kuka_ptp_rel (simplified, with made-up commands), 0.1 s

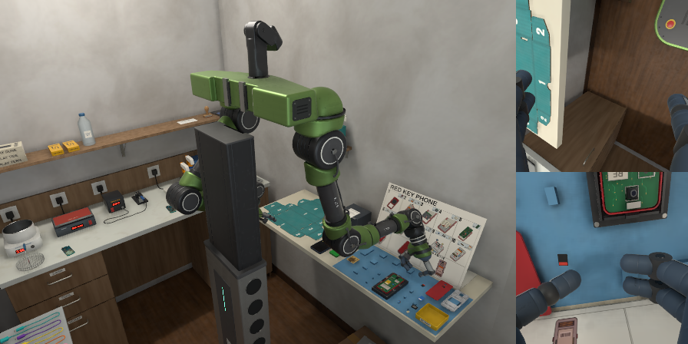R joints 5 10 79 -36 -86 -94, 523 -316 940, 0 7 -100, -1 100 7, 35, tips 0 -27 130, 12 24 131, -12 26 131. L joints 8 -56 137 0 -94 0, 160 232 1010, 45 6 -89, -88 -13 -45, 126, tips 0 75 145, 12 -74 147, -12 -74 147. Torso joints 831. Base. Camera -588 -930 1931, 49 77 -41, 83 -56 -6

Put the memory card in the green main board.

R: PTP_REL {A1 0.16, A2 0.20, A3 -0.25, A4 -0.18, A5 -0.14, A6 0.35}
R: GRIP(13.8)
R: SET_thumb({thumb_x 0.0, thumb_y 4.2, thumb_z -0.1})
R: SET_middle({middle_x 0.0, middle_y -3.9, middle_z 0.1})
